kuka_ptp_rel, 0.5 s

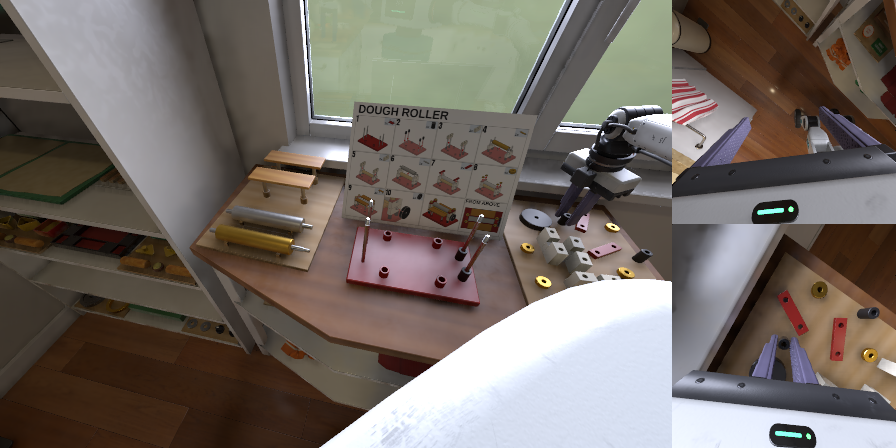R joints 72 87 -87 42 -88 74 -116, 264 -818 896, -5 -17 -98, -95 31 0, 24. L joints 138 73 -124 119 108 -95 51, 360 340 1063, 0 0 -100, 13 -99 0, 128. Torso joints 391. Head -30 45. Camera 141 -40 1362, 61 -35 -71, -50 -87 0

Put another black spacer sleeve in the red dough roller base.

R: PTP_REL {A1 3.14, A2 1.57, A3 2.75, A4 2.66, A5 -4.37, A6 4.19, A7 1.11}
R: GRIP(0.1)
L: PTP_REL {A1 0.03, A2 0.10, A3 -0.01, A4 0.03, A5 -0.03, A6 -0.03, A7 -0.04}
